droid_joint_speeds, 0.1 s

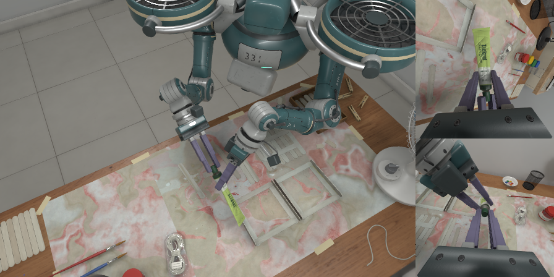R joints 32 -7 4 109 34 -100 145, 447 -47 916, 53 63 -57, 78 -63 2, 16. L joints 61 7 -47 85 39 -89 -55, 474 -10 888, 47 -29 -84, 82 -21 53, 29. Torso joints 461. Camera 829 73 1670, -52 -18 -84, -30 96 -2

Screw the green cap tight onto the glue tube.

[0.01, -0.01, -0.01, -0.02, -0.01, 0.01, 0.00, 0.58, 0.00, 0.00, 0.00, 0.00, 0.00, 0.00, 0.00, 0.67, 0.000]
